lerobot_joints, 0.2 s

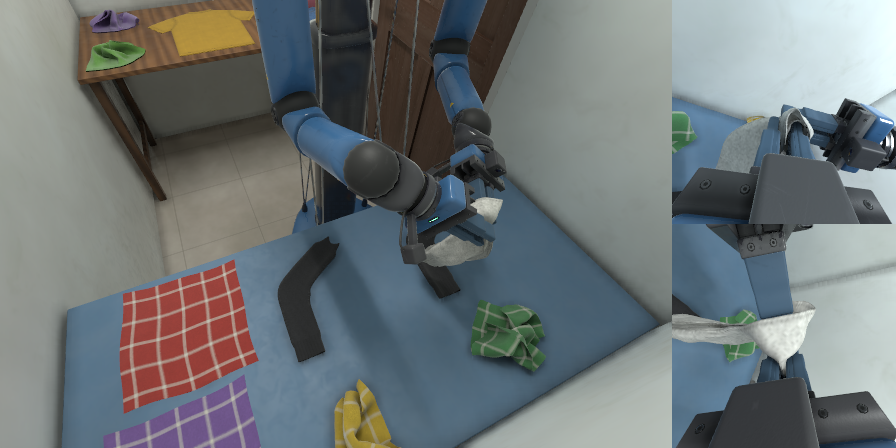R joints -2 3 111 48 -80 -139, 529 -36 1021, 40 75 -52, 32 42 85, 10. L joints -26 -16 111 -155 10 -167, 500 -12 1022, 86 -51 -7, -37 -70 61, 14. Torso joints 739. Base. Camera 718 -380 1444, -55 25 -79, 39 92 2
{"right_j1.pos": -2.0, "right_j2.pos": 2.7, "right_j3.pos": 111.4, "right_j4.pos": 48.4, "right_j5.pos": -79.7, "right_j6.pos": -138.7, "right_grip.pos": 11, "left_j1.pos": -26.4, "left_j2.pos": -16.0, "left_j3.pos": 111.4, "left_j4.pos": -154.9, "left_j5.pos": 10.5, "left_j6.pos": -167.2, "left_grip.pos": 15, "t1.pos": 739.3, "forward.pos": 0.0, "left.pos": 0.0, "turn_left.pos": 0.0}

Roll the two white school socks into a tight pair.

{"right_j1.pos": -2.0, "right_j2.pos": 2.7, "right_j3.pos": 111.4, "right_j4.pos": 48.3, "right_j5.pos": -79.6, "right_j6.pos": -138.8, "right_grip.pos": 10, "left_j1.pos": -26.3, "left_j2.pos": -17.5, "left_j3.pos": 112.6, "left_j4.pos": -153.8, "left_j5.pos": 10.2, "left_j6.pos": -168.3, "left_grip.pos": 15, "t1.pos": 739.3, "forward.pos": 0.0, "left.pos": -0.1, "turn_left.pos": 0.0}
